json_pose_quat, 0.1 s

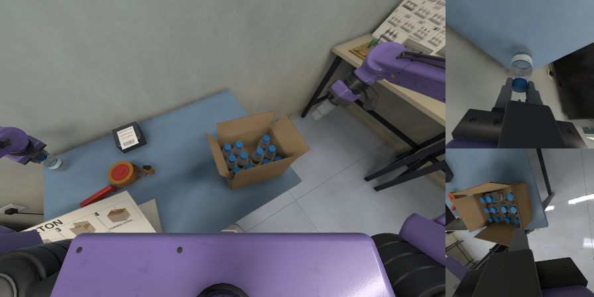R 520 -334 293, -13 46 -88, 24 -85 -48, 0. L 441 772 121, 17 41 -90, -92 38 0, 30. Base. Head 0 60. Camera 118 1 756, 50 0 -87, 0 -100 0
{"right": {"position": [0.520, -0.334, 0.293], "rotation": [0.243, -0.960, -0.134, 0.035], "gripper": 0.000}, "left": {"position": [0.441, 0.772, 0.121], "rotation": [0.187, -0.540, 0.811, 0.127], "gripper": 0.030}, "base": [0.000, 0.000, 0.000], "head": [0.000, 1.050]}

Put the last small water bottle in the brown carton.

{"right": {"position": [0.519, -0.335, 0.293], "rotation": [0.243, -0.960, -0.134, 0.034]}, "left": {"position": [0.444, 0.742, 0.179], "rotation": [0.187, -0.535, 0.814, 0.126], "gripper": 0.018}}
